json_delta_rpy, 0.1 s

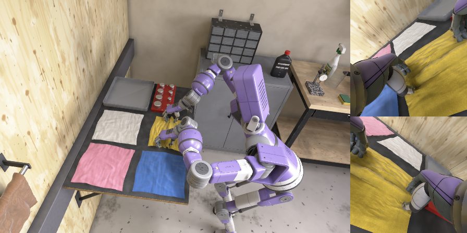R 531 -189 915, 1 0 -100, 100 -5 1, 35, tips 15 23 124, 21 73 125, 4 73 125, -12 73 122. L 542 1 914, 2 0 -100, -100 5 -2, 42, tips 15 -23 123, 21 -81 125, 4 -80 125, -12 -80 122. Base. Camera 508 897 1980, 0 -73 -69, -99 -9 9

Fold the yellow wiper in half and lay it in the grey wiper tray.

{"right": {"position": {"x": -0.2, "y": -0.2, "z": 0.5}, "grip": 0.44}, "left": {"grip": 0.68, "thumb": {"thumb_x": 0.2, "thumb_y": 1.6, "thumb_z": 0.0}, "index": {"index_x": -0.3, "index_y": 1.1, "index_z": 0.2}, "middle": {"middle_x": -1.0, "middle_y": -0.6, "middle_z": 0.1}}}
